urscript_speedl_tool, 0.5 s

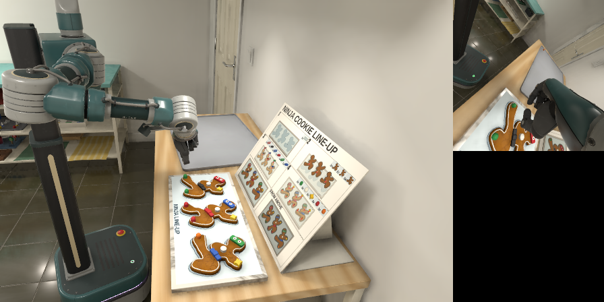R -105 457 797, 18 98 5, -28 0 96, 3, tips 18 33 107, 19 58 108, 6 43 74, -10 40 66, -22 39 60. Base. Camera 554, 2 46 89, 100 -5 0

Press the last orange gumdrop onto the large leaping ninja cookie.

speedl(in_tool([-0.023, 0.238, -0.004, -0.07, 0.09, -0.38]), a=5)
rq_move(255)
set_thumb([0.000, 0.005, -0.003])
set_index([0.001, -0.007, -0.003])
set_middle([0.000, 0.000, -0.002])
set_ring([0.000, 0.000, 0.000])
set_little([0.001, 0.001, -0.002])
set_base([0.000, 0.000, 0.000])
